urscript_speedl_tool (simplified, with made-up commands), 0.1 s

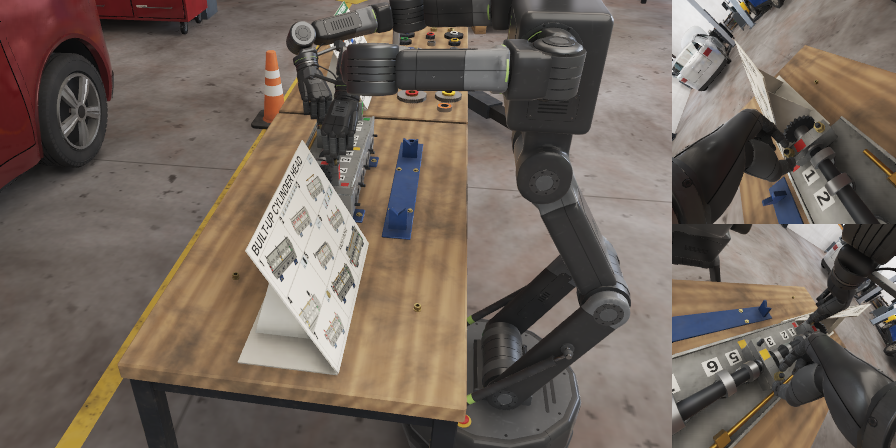R -46 674 1513, 0 100 -1, 35 -1 -94, 7, tips 15 31 124, 15 63 125, 6 43 74, -10 41 66, -21 39 59. L -14 673 1310, 0 100 0, 32 0 95, 8, tips 15 -30 125, 15 -63 126, 7 -43 74, -10 -40 66, -22 -39 59. Base. Camera 860, -1 55 84, 100 1 0

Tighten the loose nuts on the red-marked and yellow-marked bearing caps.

right: speedl(in_tool([-0.001, 0.000, -0.010, -0.05, -0.01, -0.84]), a=5)
right: rq_move(237)
right: set_thumb([0.000, 0.000, 0.000])
right: set_index([0.000, 0.000, 0.000])
right: set_middle([0.000, 0.000, 0.000])
right: set_ring([0.000, 0.000, 0.000])
right: set_little([0.000, 0.000, 0.000])
left: speedl(in_tool([-0.004, 0.006, -0.001, 0.01, 0.00, -0.88]), a=5)
left: rq_move(236)
left: set_thumb([0.000, 0.000, 0.000])
left: set_index([0.000, 0.000, 0.000])
left: set_middle([0.000, 0.000, 0.000])
left: set_ring([0.000, 0.000, 0.000])
left: set_little([0.000, 0.000, 0.000])
set_base([0.000, 0.000, 0.00])
